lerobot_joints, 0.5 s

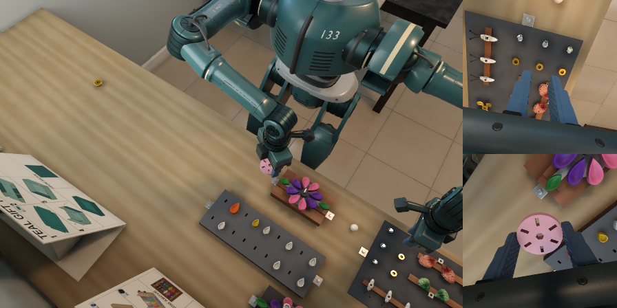R joints 102 -1 -104 91 -78 76 -59, 379 85 124, 1 -1 -100, 52 85 0, 54. L joints 68 91 -65 107 91 -93 106, 358 480 156, 0 0 -100, -100 -1 0, 23. Torso joints 369. Base. Camera 806 255 962, -40 -29 -87, -59 81 1
{"right_j1.pos": 102.0, "right_j2.pos": -0.9, "right_j3.pos": -104.5, "right_j4.pos": 91.3, "right_j5.pos": -78.3, "right_j6.pos": 75.6, "right_j7.pos": -59.1, "right_grip.pos": 49, "left_j1.pos": 67.9, "left_j2.pos": 91.3, "left_j3.pos": -64.6, "left_j4.pos": 106.5, "left_j5.pos": 91.2, "left_j6.pos": -92.8, "left_j7.pos": 106.0, "left_grip.pos": 21, "t1.pos": 369.0, "forward.pos": 0.0, "left.pos": 0.0, "turn_left.pos": 0.0}

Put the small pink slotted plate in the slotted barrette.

{"right_j1.pos": 98.8, "right_j2.pos": -21.2, "right_j3.pos": -102.2, "right_j4.pos": 68.7, "right_j5.pos": -77.1, "right_j6.pos": 78.9, "right_j7.pos": -66.7, "right_grip.pos": 43, "left_j1.pos": 67.8, "left_j2.pos": 91.3, "left_j3.pos": -64.7, "left_j4.pos": 106.5, "left_j5.pos": 91.2, "left_j6.pos": -92.7, "left_j7.pos": 106.0, "left_grip.pos": 20, "t1.pos": 369.5, "forward.pos": 0.0, "left.pos": -0.1, "turn_left.pos": 0.0}
